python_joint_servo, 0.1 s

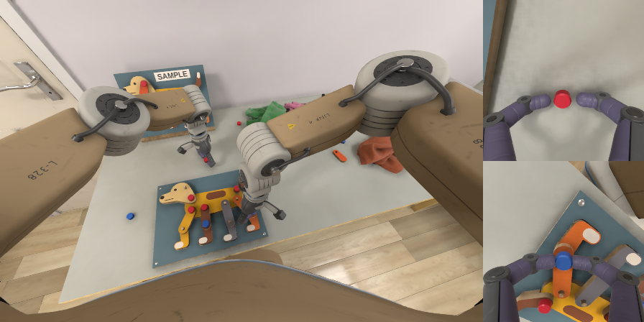R joints 96 -7 -111 105 -68 -1 64, 273 -35 38, 0 0 -100, -74 67 0, 14, tips 0 -16 129, 0 15 129. L joints 88 -8 -133 35 -59 30 4, 506 151 -2, 0 0 -100, 76 65 0, 30, tips 0 23 130, 0 -23 130. Torso joints 472. Base. Head 0 53. Camera 98 0 553, 59 0 -80, 0 -100 0
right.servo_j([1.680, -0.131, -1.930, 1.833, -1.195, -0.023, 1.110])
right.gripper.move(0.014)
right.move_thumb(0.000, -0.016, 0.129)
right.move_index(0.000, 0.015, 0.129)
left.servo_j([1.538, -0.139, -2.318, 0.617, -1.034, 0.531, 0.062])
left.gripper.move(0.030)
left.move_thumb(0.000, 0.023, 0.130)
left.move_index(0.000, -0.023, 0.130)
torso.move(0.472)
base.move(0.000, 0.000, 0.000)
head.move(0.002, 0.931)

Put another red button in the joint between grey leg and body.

right.servo_j([1.680, -0.130, -1.929, 1.833, -1.195, -0.022, 1.109])
right.gripper.move(0.000)
right.move_thumb(0.000, -0.005, 0.122)
right.move_index(0.000, -0.001, 0.121)
left.servo_j([1.535, -0.139, -2.320, 0.615, -1.032, 0.531, 0.063])
left.gripper.move(0.019)
left.move_thumb(0.000, 0.015, 0.130)
left.move_index(0.000, -0.014, 0.130)
base.move(0.000, 0.000, -0.001)
head.move(0.004, 0.931)
